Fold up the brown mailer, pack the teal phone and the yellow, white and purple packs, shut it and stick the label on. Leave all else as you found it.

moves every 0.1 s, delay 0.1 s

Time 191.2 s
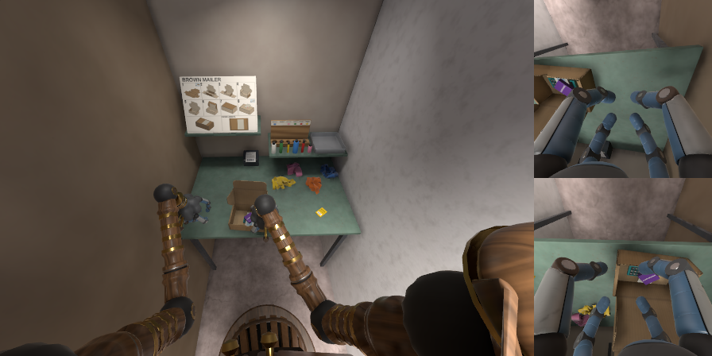C549 R500713363498595530424479562082t500449679i551500679m500551679r449500679e551682256 L414710370519595524428530438044t500532679i532500679m500469679r468500679e430678259 E492547

R555501493500491500500
R555501495500491500500e534499486
R555501499500491500500e527498490
R553501506500491500500e515498494
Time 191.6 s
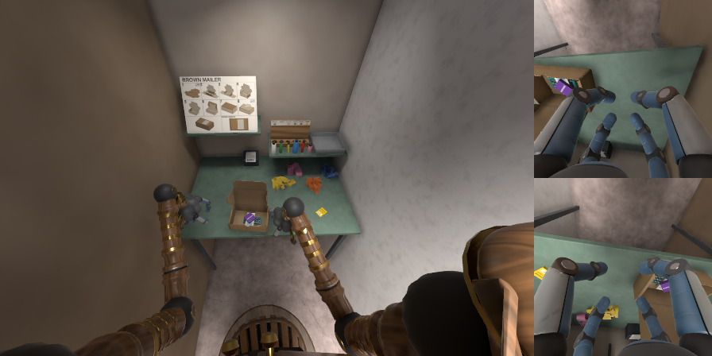C549 R524714360494595529417479551082t500449679i551500679m500551679r449500679e568682249 L414710370519595524428530438044t500532679i532500679m500469679r468500679e430678259 E492547

R552500514500491499500e500500502
R549500522500491499500e484501512
R544500527500491500500
R541500529500492500500
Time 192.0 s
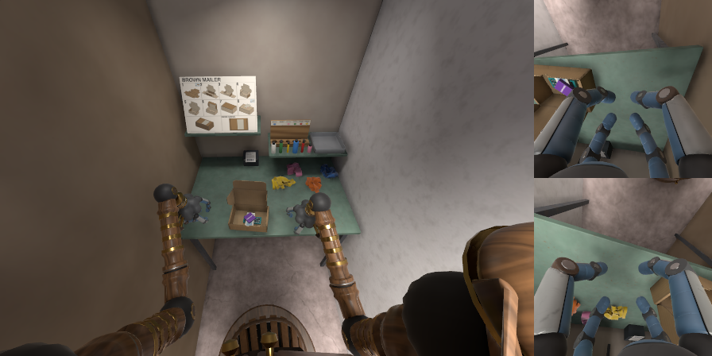C549 R547714366489596527410479538082t500449679i551500679m500551679r449500679e569682250 L414710371519595524428530438044t500532679i532500679m500469679r468500679e430678260 E492547

R539500529500493499500
R538500529500493498500
R538500530501493498500
R538501530500493498500
